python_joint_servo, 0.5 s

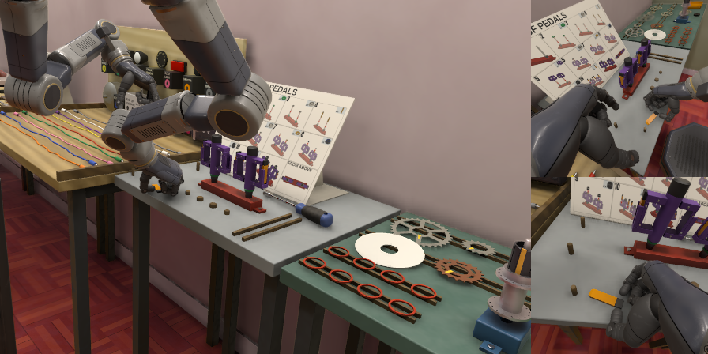R joints -3 37 -107 76 -8 -73 141, 350 120 -1, 13 40 -91, 95 -32 -1, 12, tips 17 27 106, 17 66 108, 7 44 74, -10 40 66, -21 39 59. L joints 52 23 -22 90 58 -115 -44, 381 264 178, -33 -33 -88, -71 70 0, 49, tips 16 -3 124, 15 -90 125, 7 -43 74, -10 -40 66, -22 -39 59. Torso joints 693. Base. Camera -272 -741 390, 73 61 -30, 66 -74 9
right.servo_j([-0.049, 0.640, -1.875, 1.332, -0.137, -1.277, 2.470])
right.gripper.move(0.012)
right.move_thumb(0.017, 0.027, 0.106)
right.move_index(0.017, 0.066, 0.108)
right.move_middle(0.007, 0.044, 0.074)
right.move_ring(-0.010, 0.040, 0.066)
right.move_little(-0.021, 0.039, 0.059)
left.servo_j([0.911, 0.395, -0.379, 1.571, 1.010, -2.008, -0.765])
left.gripper.move(0.049)
left.move_thumb(0.016, -0.003, 0.124)
left.move_index(0.015, -0.090, 0.125)
left.move_middle(0.007, -0.043, 0.074)
left.move_ring(-0.010, -0.040, 0.066)
left.move_little(-0.022, -0.039, 0.059)
torso.move(0.693)
base.move(0.000, 0.000, 0.000)

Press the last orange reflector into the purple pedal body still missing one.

right.servo_j([-0.064, 0.627, -1.874, 1.287, -0.153, -1.250, 2.491])
right.gripper.move(0.004)
right.move_thumb(0.017, 0.032, 0.106)
right.move_index(0.018, 0.059, 0.108)
left.servo_j([0.910, 0.396, -0.380, 1.565, 1.009, -2.005, -0.767])
left.move_index(0.015, -0.091, 0.125)
left.move_ring(-0.010, -0.041, 0.066)
